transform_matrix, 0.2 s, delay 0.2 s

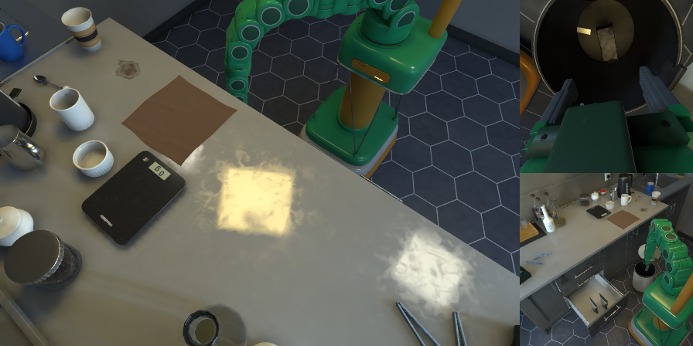R 486 -345 393, 1 0 -100, 76 -65 1, 94. Camera 1120 304 1674, -37 -31 -88, -63 78 -1
matrix: 0.645 0.764 0.006 0.486 0.764 -0.645 -0.003 -0.345 0.001 0.007 -1.000 0.393; gripper: 0.094

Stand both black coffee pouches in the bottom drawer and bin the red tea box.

matrix: 0.645 0.765 -0.003 0.488 0.765 -0.645 0.001 -0.344 -0.001 -0.002 -1.000 0.496
